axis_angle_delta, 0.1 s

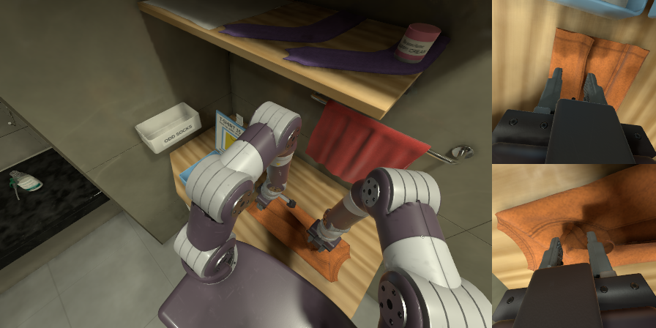R 347 -45 908, 0 0 -100, 22 97 -1, 38. L 360 204 939, 3 17 -99, 99 -11 2, 35. Base. Head 35 52. Camera 4 44 1702, 50 35 -79, 57 -82 0

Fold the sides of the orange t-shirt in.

right position: -0.3 0.3 -0.6; rotation: 0.04 0.06 1.00 5.2
left position: 0.0 0.0 0.0
base: 0.0 0.0 0.0
